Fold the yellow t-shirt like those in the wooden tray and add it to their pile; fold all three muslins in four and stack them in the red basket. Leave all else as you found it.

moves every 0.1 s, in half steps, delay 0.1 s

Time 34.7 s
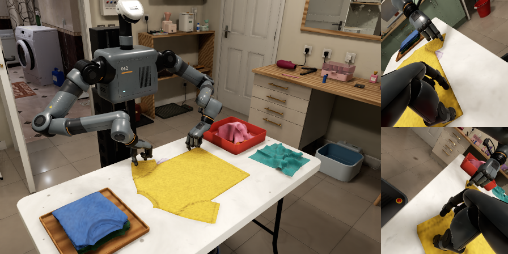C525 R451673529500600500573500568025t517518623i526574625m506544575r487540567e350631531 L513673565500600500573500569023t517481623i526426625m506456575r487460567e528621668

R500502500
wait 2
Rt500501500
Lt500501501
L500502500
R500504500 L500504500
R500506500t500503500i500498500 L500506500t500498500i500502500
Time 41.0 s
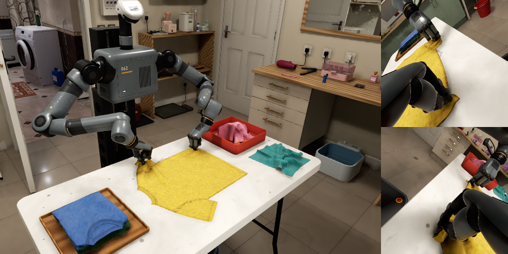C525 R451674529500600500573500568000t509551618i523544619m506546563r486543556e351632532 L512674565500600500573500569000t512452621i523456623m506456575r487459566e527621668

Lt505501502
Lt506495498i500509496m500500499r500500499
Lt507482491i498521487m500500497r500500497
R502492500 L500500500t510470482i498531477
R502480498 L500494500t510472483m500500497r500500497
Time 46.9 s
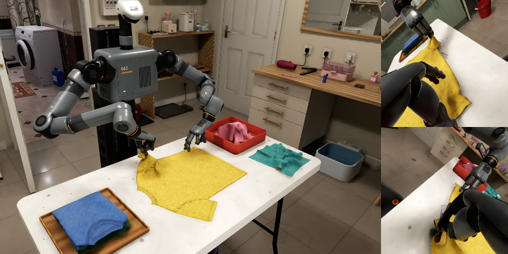C525 R455660525500600500573500568000t509551618i523543618m506546564r486543556e355629525 L514668563500600500573500569096t515513622i529393623m506394624r487460567e529620666

L498498500t501496501i500504501m500503500
L494498502m500504500
L492500504t501493502i499507501
L490502504i500504501m500501500
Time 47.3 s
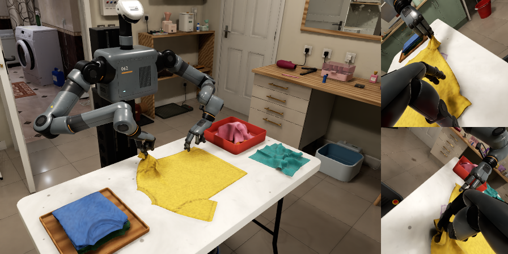C525 R455660525500600500573500568000t509551618i523543618m506546564r486543556e355629525 L514668563500600500573500569096t516511622i529396624m506396624r487460567e529620666

L490500504t500495502i500504501m500502501r500500499
L490500502t500499500i500504500m500503500r500499500
L492500502t500495500i500505500m500509500r500500501
L492500502t500492500i500504500m500511500r500500501
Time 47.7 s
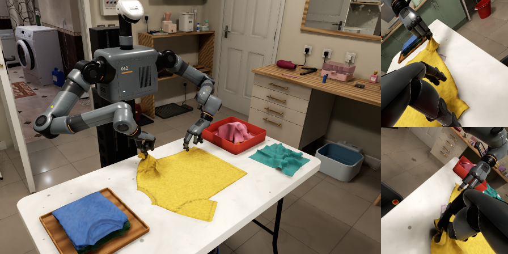C525 R455660525500600500573500568000t509551618i523543618m506546564r486543556e355629525 L512668564500600500573500569089t517505624i528402625m506398625r487460566e529620667

L492500504i500505500m500512500
L492502504t500493499i500505500m500505500
L494502502t500492499i499507500m500505500
L496500502t500497499m500505500
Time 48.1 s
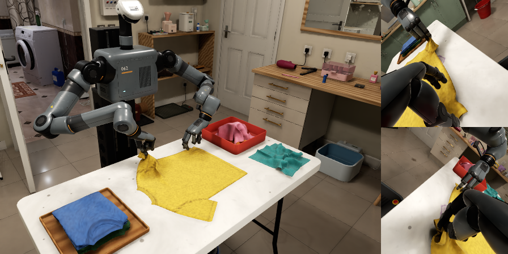C525 R455660525500600500573500568000t509551618i523543618m506546564r486543556e355629525 L510668565500600500573500569071t517497624i528409625m506411625r487460567e528620668

L496500502t500496500i499507500
L496502502t500496500m500505500
L496502502t500492500i499507500m500507500
L496502502t500496500m500505500
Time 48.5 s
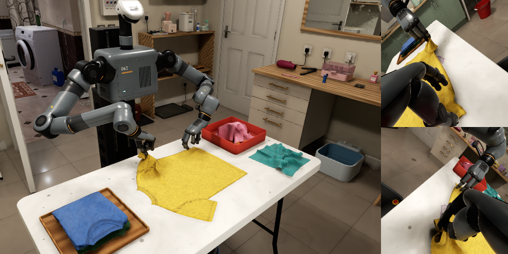C525 R455660525500600500573500568000t509551618i523543618m506546564r486543556e355629525 L509668565500600500573500569058t517491624i527416625m506416625r487460567e528620668

Lt500496500i500505500m500505500
L498504500t500497500i500505500m500505500
L498506500t500496500
L500508502t499500500i500501500m500501500
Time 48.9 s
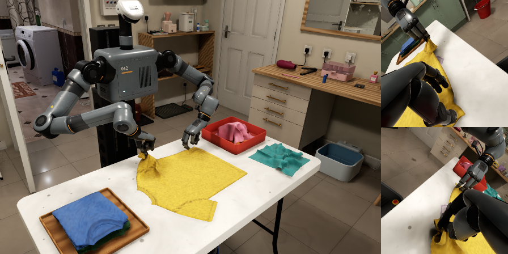C525 R455660525500600500573500568000t509551618i523543618m506546564r486543556e355629525 L508669565500600500573500569046t517485624i526422625m506423625r487460567e528620668

L500510502t500495499i500503499m500503499r500500499
L500512500t500498500i500501500m500501500
L498512500t500496500i500503500m500503500
L500514500t500500501i500499500m500499500
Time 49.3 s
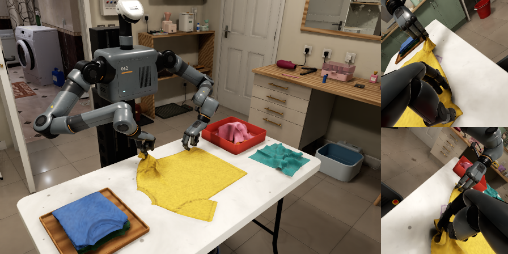C525 R455660525500600500573500568000t509551618i523543618m506546564r486543556e355629525 L508671565500600500573500569039t517481623i526426624m506426624r487460567e527621668

L500514500t500501500i500499500
L500510500m500498500
L500506500
hold
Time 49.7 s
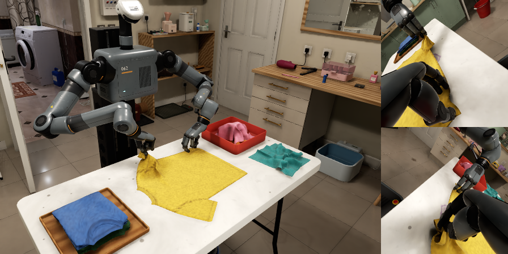C525 R455660525500600500573500568000t509551618i523543618m506546564r486543556e355629525 L508673565500600500573500568039t517481623i526425625m506426624r487460566e527622668

hold
Lt500498500i500502500m500502500
Lt500494500i500503500
Lt501488498i500505499m500505499r500500497
Lt501484497i499507499m500507499
Lt501486497i499507499m500507499r500500497
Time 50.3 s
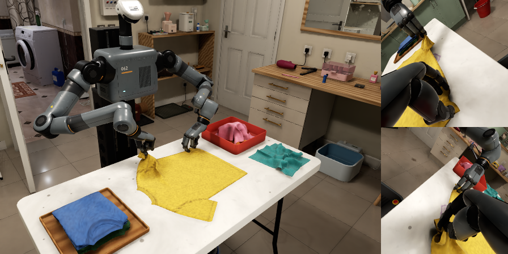C525 R455660525500600500573500568000t509551618i523543618m506546564r486543556e355629525 L508674565500600500573500568029t517474623i526429624m506429624r487460565e527622668

L500504502t501491498i500506499m500505499r500500497
Lt500494499i500505499m500505499r500500497
Lt500496499i500504499r500500497
Lt500496500i500504500m500504500r500500497
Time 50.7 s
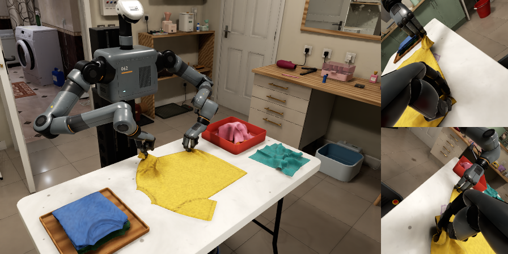C525 R455660525500600500573500568000t509551618i523543618m506546564r486543556e355629525 L508674565500600500573500568010t518462620i525436623m506436622r487460561e527622668

Lt500497500i500504500m500503500
Lt500497500i500504500m500503500r500499498
Lt500496499i500504499m500504499r500499498
Lt500496499i500504500
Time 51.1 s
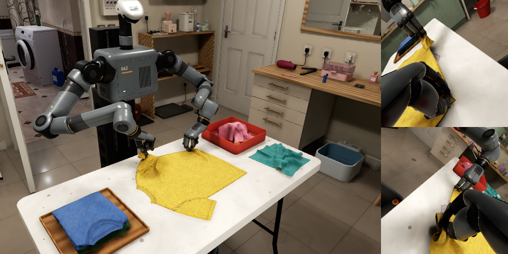C525 R455660525500600500573500568000t509551618i523543618m506546564r486543556e355629525 L508674565500600500573500569003t518459620i525440623m506440622r487459558e527622668

Lm500503500r500499499
Lt500496499i500503500m500503500
Li500503499m500504500r500499499
Lt501495499i500504499
Lm500504499
hold
Lt501494498i500504499m500504499
Lm500505499
hold
Lt501493498i500505499
hold
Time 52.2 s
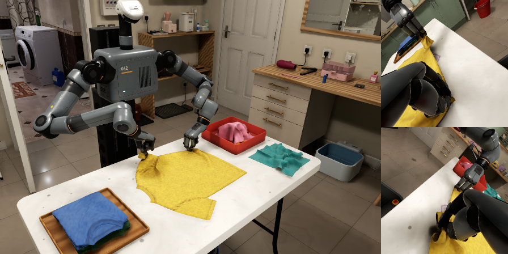C525 R455660525500600500573500568000t509551618i523543618m506546564r486543556e355629525 L508674565500600500573500568000t518458621i524443624m506443623r486457556e527622668

Lm500505498
Lt501492497i500505498
hold
R500498500 L502502500
R502490498502500502500 L502496500502500502500
R506482496504500504500 L502490500504500504500
R510478492504500504500 L504484496506500504500
R512478490504500504500 L506480494506500504500
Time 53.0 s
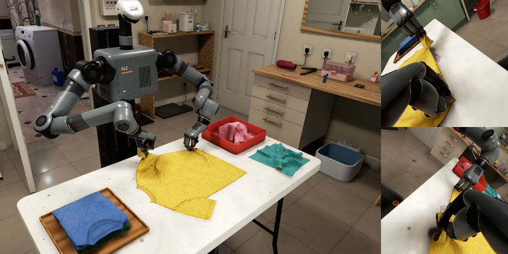C525 R456658524499600502573500568000t509551618i523543618m506546564r486543556e357629524 L508673565498600501573500568000t517458621i524444624m506443623r486457556e527622668

R512482488504500504500 L508478492506500504500
R514484486504500504500 L508478492506500506500
R518484484504500504500 L512478488506500506500
R520486484504500504500 L514478484508500506500
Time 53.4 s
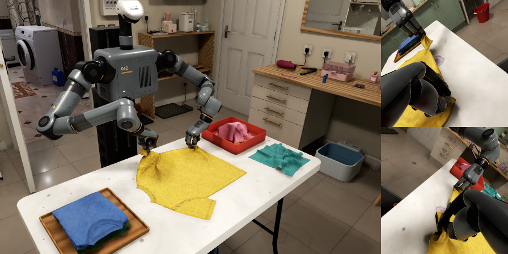C525 R459654522496600505573500568000t509551618i523543618m506546564r486543556e362628520 L510668564495600506573500569000t517458621i524444624m506443623r486457556e529620664

R522486480506500506500 L518478482508500508500
R526486476508500506500 L520478480508500508500
R532488471508500506500 L524480476508500508500
R537490467506500508500 L526484474508500508500
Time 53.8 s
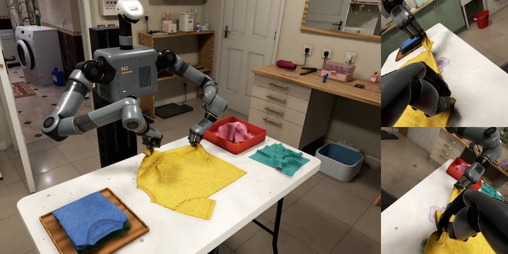C525 R463651518492599509573500568000t509551618i523543618m506546564r486543556e369627516 L513664561490599511573500568000t517458621i524444623m506443623r486457556e531619658

R539492463506500508500 L528486474508500508500
R541496461508500506500 L528490472508500506500
R543504459508500506500 L528494472508500506500
R547510455508500508500 L528498472508500508500
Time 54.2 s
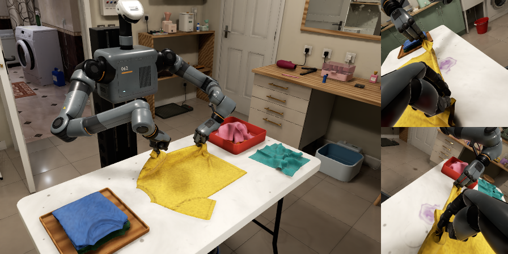C525 R471649510486598515573500569000t509551618i523543618m506546564r486543556e381625511 L519661555484597517573500568000t517458621i524444623m506443623r486457556e533618649

R549518451508500508500 L528504474508500508500
R551526451508500508500 L526508476508500506500
R545530457508502508500 L524510478508500506500m500505498
R537528463506502508500 L522512478508500506500
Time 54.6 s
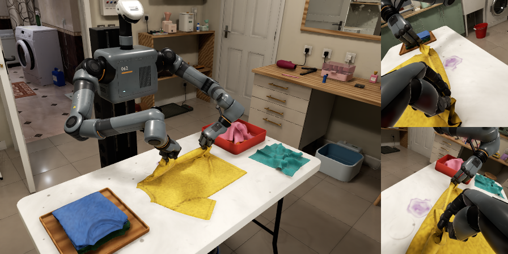C525 R482653500480595522573500569000t509551618i523542618m506546564r486543556e397621508 L525661550478595523573500568000t517458621i524444623m506443623r486457556e534618639

R529528466504500506500 L518514482508500506500
R524528472504500504500 L514516484508500506500
R522528476504500502500 L512518488506500506500
R520530478502500502500 L510518490506500504500
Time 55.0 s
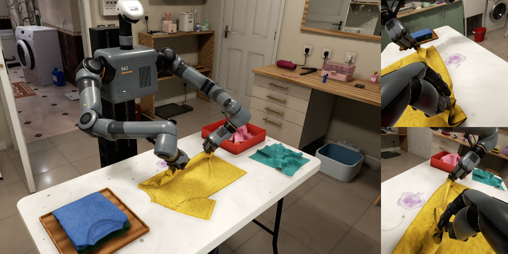C525 R488659493475593527573500568000t509551618i523542618m506546564r486543556e410617508 L529664546473592529573500568000t517458621i524444623m506443623r486457556e533617630

R518532482502500502500 L508518494506500504500
R514532484502500504500 L504518496504500504500
R510534488502500504500 L502518498504500504500
R506532492502500504500 L502514498504500504500
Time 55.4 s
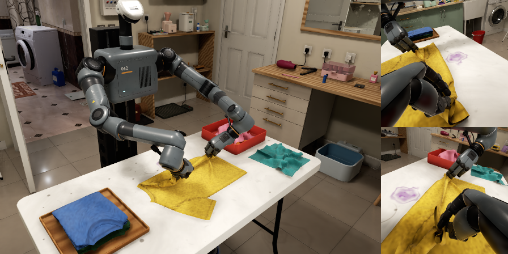C525 R492666490473591530573500569000t509551618i523542618m506546564r486543556e421612510 L530668544469589533573500568000t517458621i524444623m506443623r486457556e531617624

R504518496
hold
R498500500
hold
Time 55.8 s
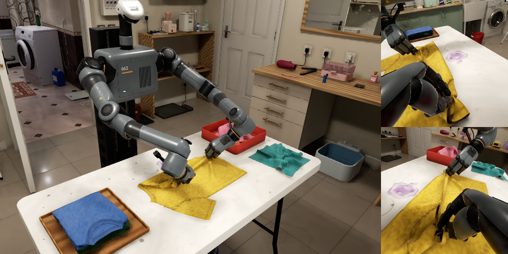C525 R493670489471591531573500569000t509551618i523542618m506546564r486543556e428609512 L530670544468588534573500568000t517458621i524444623m506443623r486457556e530617622

hold
hold
hold
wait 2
R492484510 L496498506
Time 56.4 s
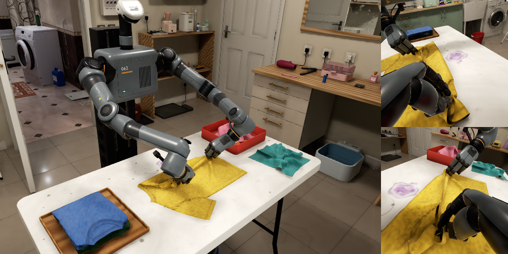C525 R493670489471591530573500569000t509551618i523542618m506546564r486543556e427610512 L530670544468588534573500568000t517458621i524444623m506443623r486457556e531617622

R482470520 L494494510
R474464524 L492490512
R474468526 L490490512
R476474526502500500500 L490496512
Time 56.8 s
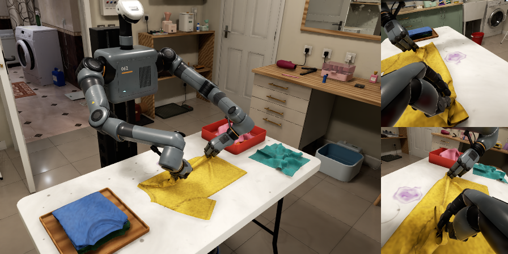C525 R489665492471591530573501569000t509551618i523542618m506546564r486543556e417615510 L529669546468588534573500568000t517458621i524444623m506443623r486457556e531617625

R476480526 L492498512
R476486526 L492498512
R474490526 L492498512
R474490526 L490498512
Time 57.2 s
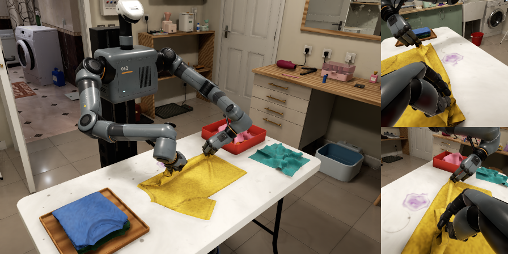C525 R484661497471591530573501569000t509551618i523542618m506546564r486543556e407620509 L527668548468588534573500568000t517458621i524444623m506443623r486457556e532618629

R474492526 L490500512
R474494528 L490500512
R474494526 L492500512
R474496528 L492500512
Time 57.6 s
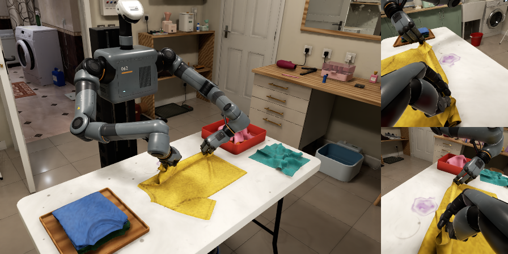C525 R478659503471591530573500568000t509551618i523542618m506546564r486543556e399623510 L525668551468588534573500568000t517458621i524444623m506443623r486457556e532619632

R474498526e464506501 L490500512
R484498518 L494500508
R494500506
R500502500502500500500
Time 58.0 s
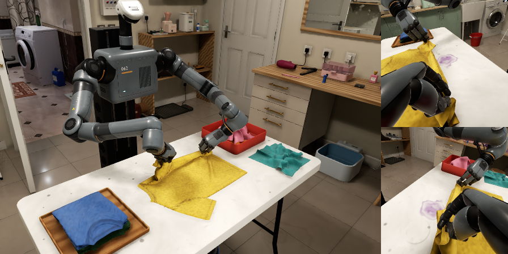C525 R474658508471591530573501569000t509551618i523542618m506546564r486543556e392625510 L524668553468588534573500568000t517458621i524444623m506443623r486457556e532620635

hold
hold
hold
R486492510496500496500 L496500500
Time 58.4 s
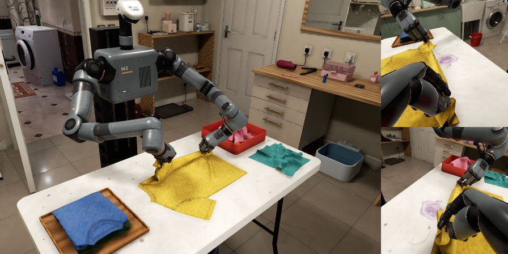C525 R474659508471591531573500568000t509551618i523542618m506546564r486543556e392625510 L524668553468588534573500568000t517458621i524444623m506443623r486457556e532620635

R474488516490500492500 L492500498
R470486520488500490500 L490500498
R470488520488500490500 L490500498
R472492520490500490500 L492502498
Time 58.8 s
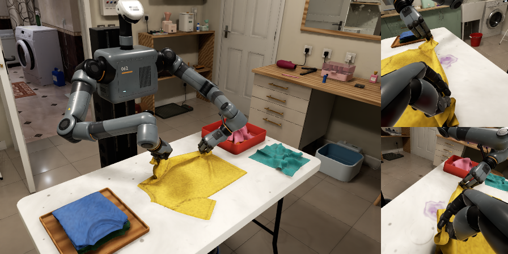C525 R469657510476594525573500569000t509551618i523542618m506546564r486543556e384626511 L522668553468588534573500568000t517458621i524444623m506443623r486457556e532620635

R474496520490500490500 L492502498
R476500518490500490500 L492500498
R476500518492500492500 L492500500
R478502520494500492500 L492500500
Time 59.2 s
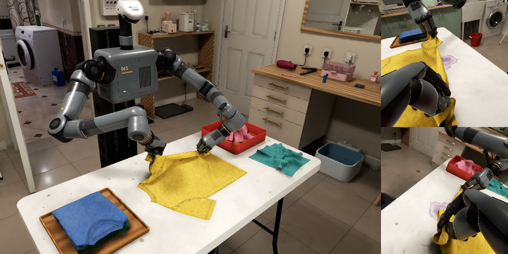C525 R464656514483597517573500568000t509551618i523542618m506546564r486543556e374627514 L521668552468588534573500568000t517458621i524444623m506443623r486457556e531621635

R480506520492500492500 L494502500
R480510520492500494500 L494502498
R480510520492500492500 L492502498e502496502
R480512518492500492500 L492500500
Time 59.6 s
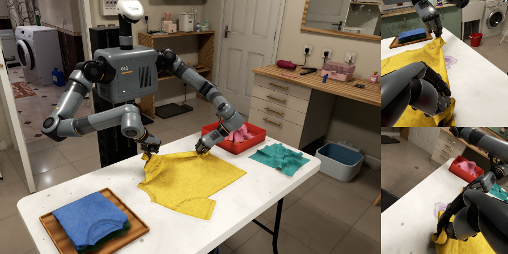C525 R460657518489599512573500568000t509551618i523542618m506546564r486543556e366628517 L519669552468588534573500568000t517458621i524444623m506443623r486457556e531621635

R482514516492500492500i499485490 L494500500
R490508512
R496502504
hold
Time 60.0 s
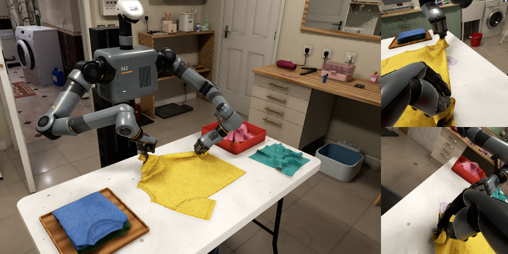C525 R456659521494600507573500568000t509551618i523542618m506546564r486543556e360628521 L518669552468588534573500568000t517458621i524444623m506443623r486457556e531621635

hold
hold
hold
hold
R508498490500500502500
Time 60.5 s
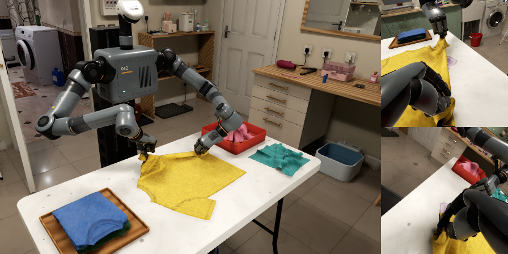C525 R456659521494600507573500568000t509551618i523542618m506546564r486543556e360628521 L518669552468588534573500568000t517458621i524444623m506443623r486457556e531621635

R516494480502500504500
R522494474504500504500 L502500500
R522496472504500504500
R522496474504500504500 L502500498
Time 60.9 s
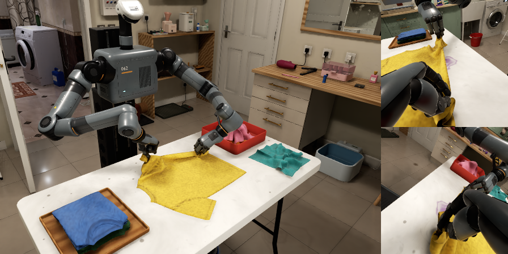C525 R459659518492599508573500568000t509551618i523542618m506546564r486543556e364628519 L518669552468588534573500568000t517458621i524444623m506443623r486457556e531621635

R524496474504500504500 L502500498
R526498472504500502500 L502500498
R526500470504500502500 L504500498
R528504468506500506500 L504500498
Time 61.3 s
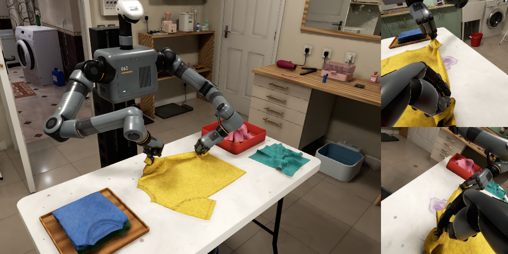C525 R464658512489599512573500568000t509551618i523542618m506546564r486543556e372627515 L519669551468588534573500568000t517458621i524444623m506443623r486457556e531621635

R533508467506500508500 L506500498
R537512465508500508500 L508500496
R537516463508500508500 L508500494
R535518465508500508500 L506502494
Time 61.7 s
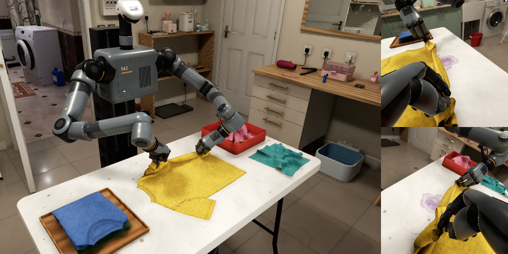C525 R471660505484597517573500569000t509551618i523542618m506546564r486543556e383626512 L520669551468588534573500568000t517458621i524444623m506443623r486457556e531620634

R532520469508500508500 L506502494
R528518472506500506500 L508502496
R524516476504500504500 L508502496
R522516478504500504500 L508502496
